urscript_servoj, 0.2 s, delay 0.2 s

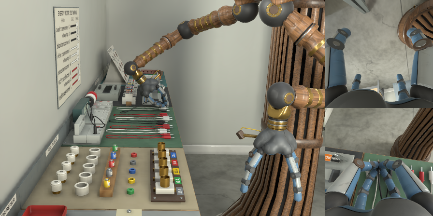R joints 57 77 -119 84 94 -100 -24, 473 -456 41, -67 -11 -73, 39 78 -48, 9, tips 0 -15 177, 13 0 176, 0 14 177, -15 0 177. L joints -25 -54 67 130 48 -97 96, 158 597 52, 0 0 -100, 45 -89 0, 195, tips 0 110 179, 110 0 179, 0 -110 179, -110 0 179. Torso joints 458. Base. Camera 550 1700 576, -3 -97 -25, -100 3 3
servoj([1.0027, 1.3359, -2.0799, 1.4664, 1.6417, -1.7486, -0.4240]) # right
rq_move(243) # right
set_thumb([0.000, -0.015, 0.177]) # right
set_index([0.013, 0.000, 0.176]) # right
set_middle([0.000, 0.014, 0.177]) # right
set_ring([-0.015, 0.000, 0.177]) # right
servoj([-0.4391, -0.9377, 1.1631, 2.2611, 0.8457, -1.6978, 1.6822]) # left
rq_move(0) # left
set_thumb([0.000, 0.110, 0.179]) # left
set_index([0.110, 0.000, 0.179]) # left
set_middle([0.000, -0.110, 0.179]) # left
set_ring([-0.110, 0.000, 0.179]) # left
set_torso([0.458])
set_base([0.000, 0.000, 0.0000])

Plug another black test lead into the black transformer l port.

servoj([0.9703, 1.3542, -2.0412, 1.4852, 1.6783, -1.7805, -0.3818]) # right
rq_move(255) # right
set_thumb([0.000, -0.005, 0.171]) # right
set_index([-0.002, 0.000, 0.167]) # right
set_middle([-0.001, -0.002, 0.168]) # right
set_ring([0.003, 0.000, 0.166]) # right
servoj([-0.4390, -0.9373, 1.1621, 2.2602, 0.8447, -1.6969, 1.6819]) # left
